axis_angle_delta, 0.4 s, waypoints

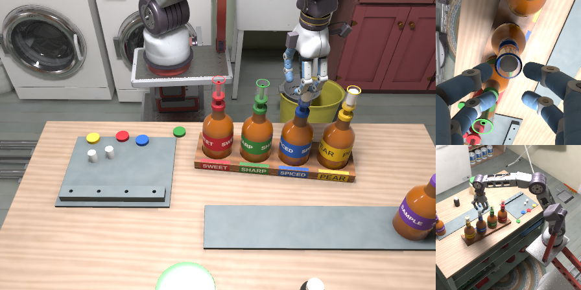R 764 329 288, 0 0 -100, 98 22 0, 32, tips 19 -24 147, 18 24 146, -18 23 146, -18 -23 146. Base. Camera 1485 74 862, -68 6 -73, 8 100 1

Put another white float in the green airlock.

position: 4.8 -13.2 1.9; gripper: 3.2; thumb: 0.0 0.0 -0.1; index: 0.0 0.1 0.0; middle: 0.0 0.0 0.0; ring: 0.0 0.0 0.0
base: 0.0 0.0 0.0
